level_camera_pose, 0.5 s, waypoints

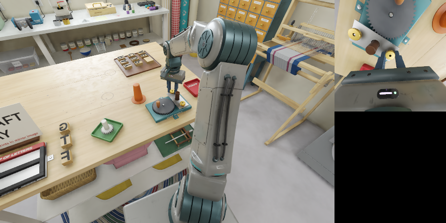R 25 512 630, 0 100 0, -92 0 39, 26. Base. Head -23 47. Camera 568, 0 73 68, 100 0 0
R506628407500600500408500539026 B500500500 E500500

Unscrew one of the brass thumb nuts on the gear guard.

R506628407500600500425500566038 E500499
